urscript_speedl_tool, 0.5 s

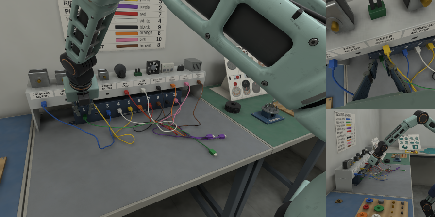R -281 380 638, -25 83 50, 89 0 45, 26. Base. Camera 1263, 3 49 87, 100 -6 0

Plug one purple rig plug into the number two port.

speedl(in_tool([-0.037, 0.055, -0.202, -0.29, -0.04, 0.45]), a=5)
rq_move(207)
set_base([0.000, 0.000, 0.000])
